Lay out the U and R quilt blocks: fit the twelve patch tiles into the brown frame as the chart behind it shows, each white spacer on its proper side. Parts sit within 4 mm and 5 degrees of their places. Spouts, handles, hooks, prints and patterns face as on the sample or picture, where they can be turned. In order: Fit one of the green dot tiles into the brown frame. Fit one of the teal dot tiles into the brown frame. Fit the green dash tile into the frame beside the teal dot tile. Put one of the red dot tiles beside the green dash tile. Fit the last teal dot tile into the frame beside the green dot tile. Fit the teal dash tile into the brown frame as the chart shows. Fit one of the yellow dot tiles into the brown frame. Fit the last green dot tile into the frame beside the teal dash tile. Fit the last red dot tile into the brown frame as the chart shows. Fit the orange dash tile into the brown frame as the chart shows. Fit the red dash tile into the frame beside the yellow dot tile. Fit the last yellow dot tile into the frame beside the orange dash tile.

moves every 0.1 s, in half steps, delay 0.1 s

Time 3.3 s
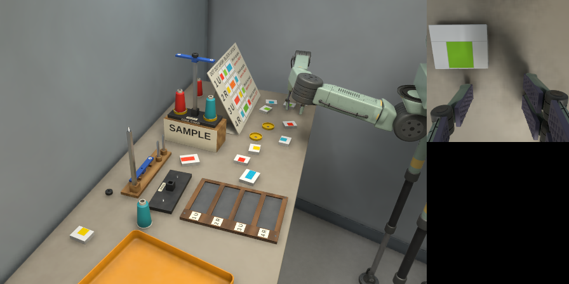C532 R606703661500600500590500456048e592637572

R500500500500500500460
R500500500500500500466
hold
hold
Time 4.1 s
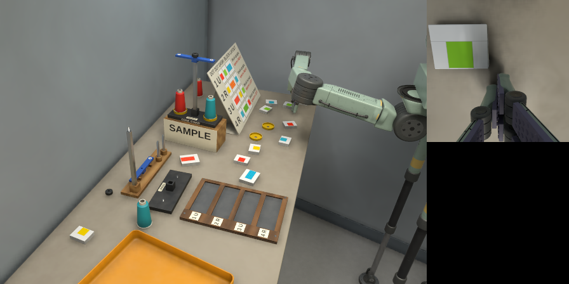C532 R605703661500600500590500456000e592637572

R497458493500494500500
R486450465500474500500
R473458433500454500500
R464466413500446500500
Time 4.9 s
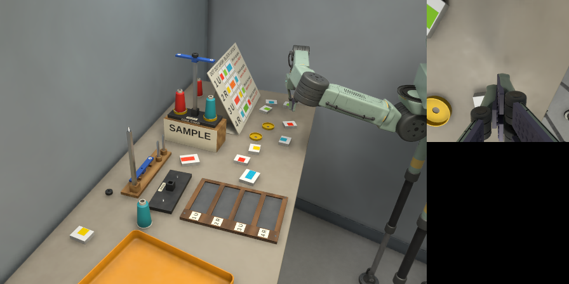C532 R595689635500600501599500511000e589626541

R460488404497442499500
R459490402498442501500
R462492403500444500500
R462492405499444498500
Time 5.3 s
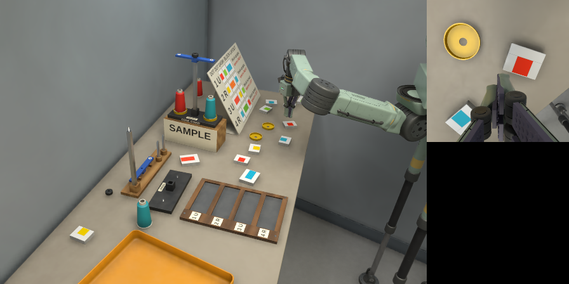C532 R586687613499600500585500553000e593623520

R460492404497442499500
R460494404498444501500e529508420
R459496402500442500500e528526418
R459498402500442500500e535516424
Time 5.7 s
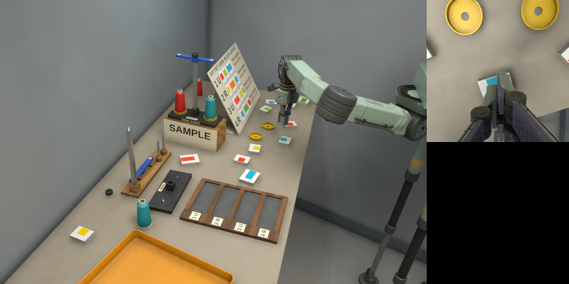C532 R577685592500600500555500584000e600624502

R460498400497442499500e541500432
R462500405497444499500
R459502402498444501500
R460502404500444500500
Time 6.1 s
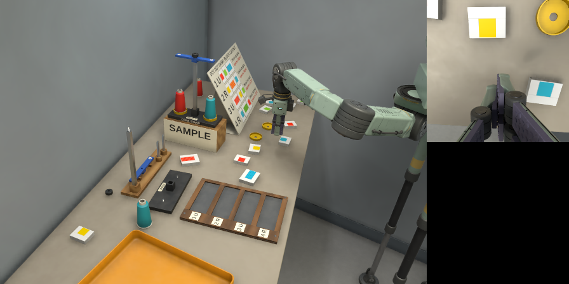C532 R567685568500600500509500600000e609624488

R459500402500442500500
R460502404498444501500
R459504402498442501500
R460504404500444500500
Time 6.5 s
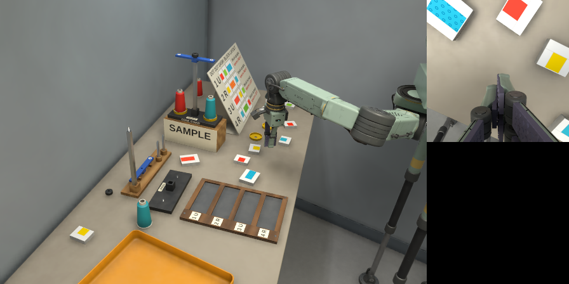C532 R559686549500600500470500595000e619623479

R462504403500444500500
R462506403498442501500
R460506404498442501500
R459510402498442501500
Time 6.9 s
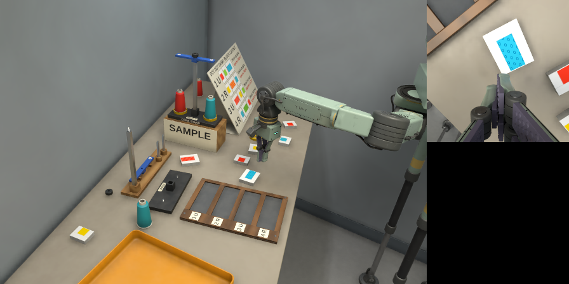C532 R551687528500600500432500573000e624623474

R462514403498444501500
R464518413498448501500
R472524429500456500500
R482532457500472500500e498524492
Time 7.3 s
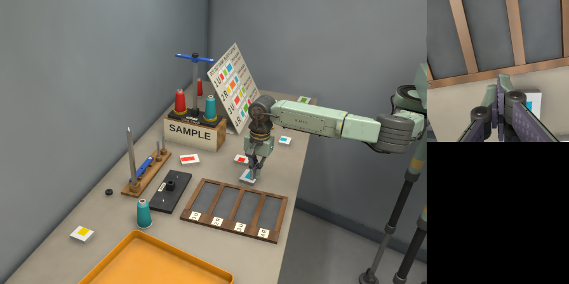C532 R543690508500600500408500540000e626625472

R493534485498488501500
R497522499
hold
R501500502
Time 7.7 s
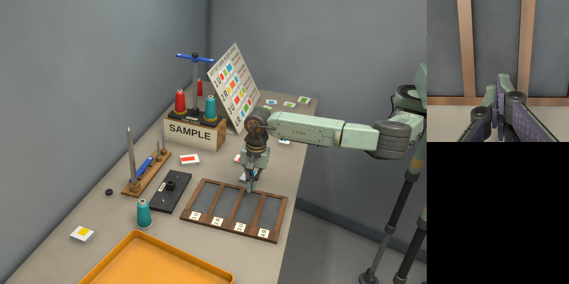C532 R541696504500600500405501531000e625628472

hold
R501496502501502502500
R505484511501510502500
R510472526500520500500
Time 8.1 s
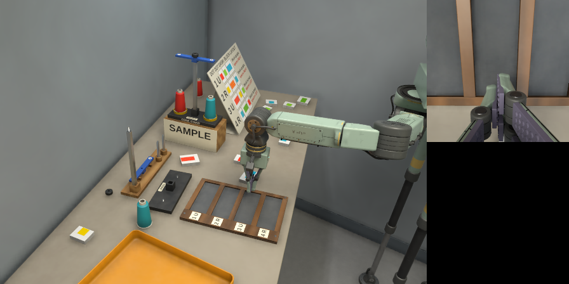C532 R541695504500600500405500533000e626627471

R519468555499532498500
R529472581500544500540
R534480592500550500540
R534484597500554500540
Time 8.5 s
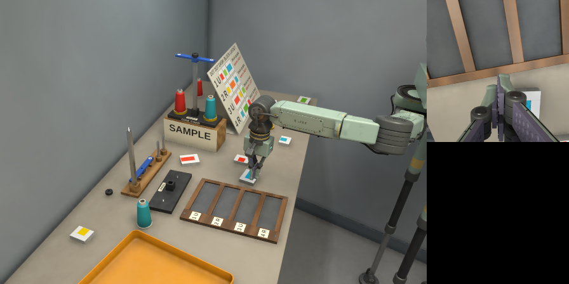C532 R546689518499600500418500557001e624623474

R534488597500552500540
R535488599501552497540
R535490599501554497540
R535492599502554499540
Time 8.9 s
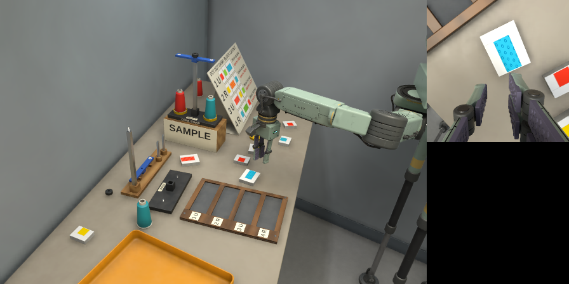C532 R554686540500600499447500585034e619622479

R536494600502554499534
R536494600500552500500
R535494599500552500500
R535494599502552499500
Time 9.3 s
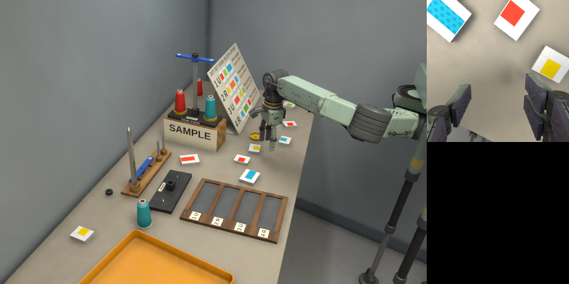C532 R562684561500600499485501599070e610622488

R535496599502552499500e455512554
R535498599500552500500
R534498597500552500500
R535498599502554499500
